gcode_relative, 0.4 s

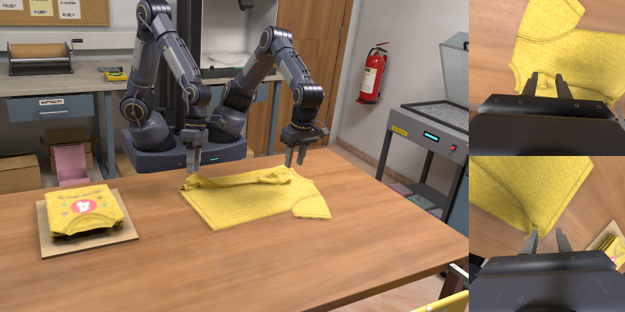R 444 -133 85, 27 -14 -95, 68 -68 29, 36. L 551 161 111, -9 -1 -100, 8 -100 0, 36. Base. Camera 1524 -568 672, -80 43 -42, 44 90 7

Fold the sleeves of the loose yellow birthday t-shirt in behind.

T1 G91 G1 X-19.5 Y1.0 Z-4.6 A-4.0 B-4.9 C12.9 S33.1
